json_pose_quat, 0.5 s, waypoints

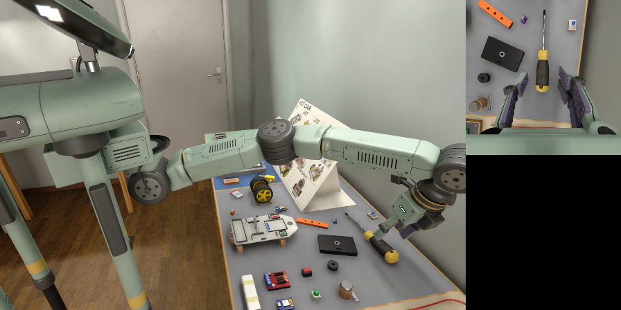R 694 -420 80, 10 36 -93, 96 -28 0, 56. Base. Camera 125 -665 555, 43 79 -44, 86 -50 -5
{"arm": {"position": [0.694, -0.420, 0.080], "rotation": [0.116, -0.784, -0.590, -0.152], "gripper": 0.056}, "base": [0.000, 0.000, 0.000]}

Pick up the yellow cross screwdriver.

{"arm": {"position": [0.695, -0.414, 0.049], "rotation": [0.115, -0.787, -0.587, -0.152]}}
